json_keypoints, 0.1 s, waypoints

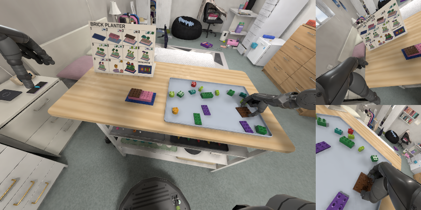R 395 -550 25, 1 11 -99, 100 -10 0, 30, tips 15 16 124, 15 77 125, 6 44 74, -10 41 66, -21 39 60. L 496 258 263, 0 0 -100, -100 0 0, 96, tips 15 12 123, 21 -106 124, 4 -106 125, -13 -107 122, -28 -104 102. Base. Head -11 40. Camera 164 -18 447, 62 -15 -77, -20 -98 3
{"right": {"points": [393.9, -562.6, 144.6, 370.3, -547.6, 25.2, 419.7, -552.4, 25.2], "thumb": [15.2, 15.8, 124.1], "index": [15.3, 77.2, 125.4], "middle": [6.2, 43.6, 74.1], "ring": [-9.8, 40.6, 65.7], "little": [-21.4, 39.2, 59.8]}, "left": {"points": [496.4, 258.9, 382.7, 438.3, 258.3, 262.8, 554.3, 258.5, 262.6], "thumb": [15.1, 12.0, 123.1], "index": [21.1, -105.7, 124.2], "middle": [4.0, -106.2, 125.3], "ring": [-12.5, -106.9, 121.5], "little": [-28.1, -104.4, 102.2]}, "base": [0.0, 0.0, 0.000], "head": [-0.201, 0.701]}

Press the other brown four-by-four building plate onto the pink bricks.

{"right": {"points": [393.6, -563.0, 144.0, 373.8, -548.3, 24.7, 416.0, -552.8, 24.7], "thumb": [15.2, 20.8, 124.1], "index": [15.3, 72.2, 125.3], "middle": [6.0, 43.9, 74.1], "ring": [-9.9, 40.7, 65.8], "little": [-21.2, 39.5, 60.0]}, "left": {"points": [496.4, 258.8, 382.8, 438.2, 258.6, 262.9, 554.2, 258.8, 262.7]}, "base": [0.0, 0.2, 0.001], "head": [-0.198, 0.701]}
